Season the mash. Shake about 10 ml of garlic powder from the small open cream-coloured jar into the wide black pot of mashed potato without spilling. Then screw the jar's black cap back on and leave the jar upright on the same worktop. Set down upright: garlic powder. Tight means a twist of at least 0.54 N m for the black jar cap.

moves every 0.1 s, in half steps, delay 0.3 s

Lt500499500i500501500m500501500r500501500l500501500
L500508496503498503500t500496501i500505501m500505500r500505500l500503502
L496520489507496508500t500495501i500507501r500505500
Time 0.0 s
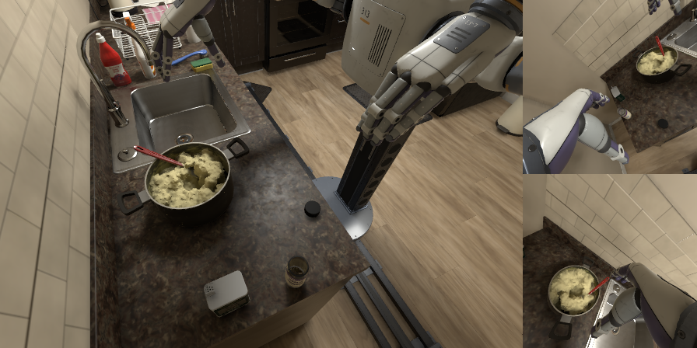C552 R462565371500600500408500460096t515488623i521606624m504606625r487607622l472604602e488537462 L550560325500600500592500540096t515512623i521394624m504394625r487393622l472396602e644544306

L495534478514492513500t500495501m500505500r500505500
L492548470519492517500t500495501m500501500r500503500l500503502
L489556466522490519500t500490502i500504501m500502500e444684477
L484568462525488522500t500499500i500499500m500502500r500501500e449686506
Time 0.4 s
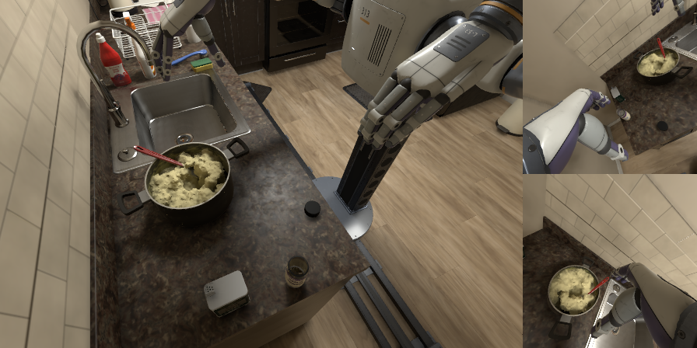C552 R462565372500600500408500460096t515488623i521606624m504606625r487607622l472604602e488537462 L549562324497600503591502542093t515508624i521401625m504398625r488398622l472398604e643549305

L484586453531482529500i500499500e472698542
L484600447537478534500t500504499e486706575
L488608440540476538500
L486612439540478538500
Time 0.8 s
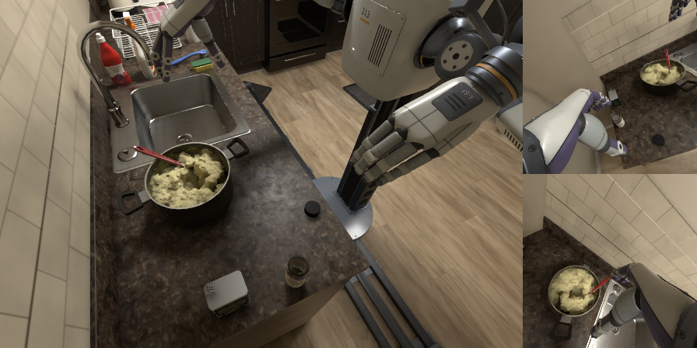C552 R462565371500600500408500460096t515488623i521606624m504606625r487607622l472604602e488537462 L545576316477595522586509551086t515503625i521402626m504401625r488401622l472401605e632593303

L484614438540478538500
L481614439540476538500
L480614441542476538500
L481614444542476538500
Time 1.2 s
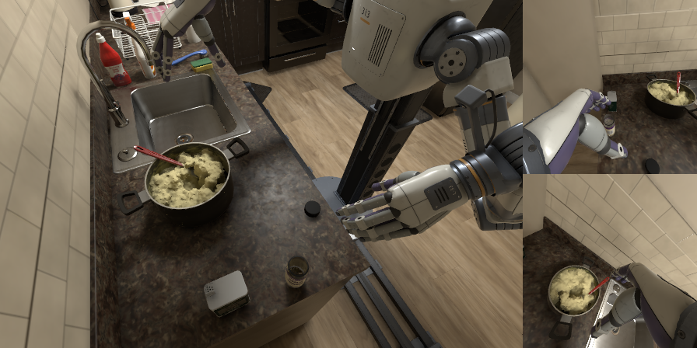C552 R462565371500600500408500460096t515488623i521606624m504606625r487607622l472604602e488537462 L542595306453579539575513565088t515504625i521402626m504401625r488401622l472401605e631622320

L481616444542476538500
L481612445538476537500
L482606448537478534500
L484588458531482529500
